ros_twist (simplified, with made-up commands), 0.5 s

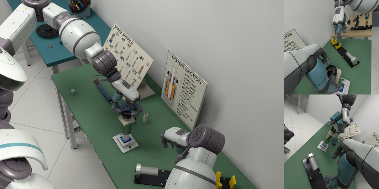R 639 -287 218, 0 1 -100, 4 100 1, 41, tips 22 15 146, 22 100 148, 9 54 93. L 589 -21 213, -15 -19 -97, -70 71 -3, 23, tips 25 -28 134, 25 -87 136, 9 -55 82. Base. Camera 162 -707 1143, 42 57 -70, 84 -54 7

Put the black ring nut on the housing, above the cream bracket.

right_twist: {linear: {x: 0.000, y: 0.000, z: 0.000}, angular: {x: 0.00, y: 0.00, z: 0.00}}
right_gripper: {position: 0.041}
right_thumb: {thumb_x: 0.000, thumb_y: 0.000, thumb_z: 0.000}
right_index: {index_x: 0.000, index_y: 0.000, index_z: 0.000}
right_middle: {middle_x: 0.000, middle_y: 0.000, middle_z: 0.000}
left_twist: {linear: {x: 0.001, y: 0.002, z: -0.012}, angular: {x: -0.02, y: -0.01, z: 0.00}}
left_gripper: {position: 0.008}
left_thumb: {thumb_x: 0.000, thumb_y: 0.000, thumb_z: 0.000}
left_index: {index_x: 0.000, index_y: 0.000, index_z: 0.000}
left_middle: {middle_x: 0.000, middle_y: 0.000, middle_z: 0.000}
cmd_vel: {linear: {x: 0.000, y: 0.000}, angular: {z: 0.000}}
